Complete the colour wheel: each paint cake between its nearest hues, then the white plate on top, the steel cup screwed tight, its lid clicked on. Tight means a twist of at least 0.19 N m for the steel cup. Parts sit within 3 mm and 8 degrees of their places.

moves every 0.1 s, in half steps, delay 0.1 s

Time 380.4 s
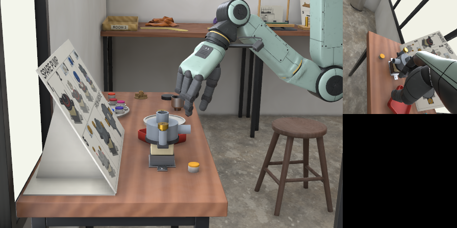C516 R522590562486598511438500421024t519526648i519587650m508552590r487549580e615579602

R525512433501500504500
R516518432501500504500
R505526428501500504500
R490538421502502506500
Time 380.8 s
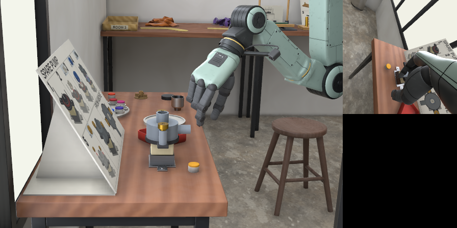C516 R527593547484598514438501422024t519526648i519587650m508552590r487549580e613579606

R477546421502504506500
R469548433501504504500
R468546448499502504500
R472542465
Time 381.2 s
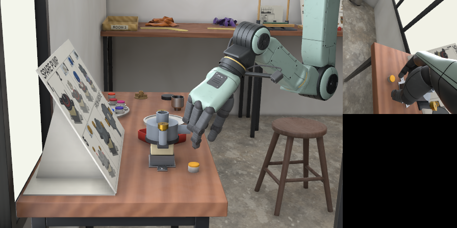C516 R522603531481597517436501423024t519526648i519587650m508552590r487549580e605580602

R482530479
hold
R497502499500500500500
hold
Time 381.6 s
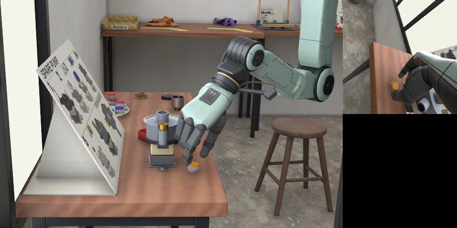C516 R519608527480597517436500423024t519526648i519587650m508552590r487549580e603580601

hold
R495514504t500502500i500497500
R492528507t500506500i501494500
R494526507t500509500i501491500
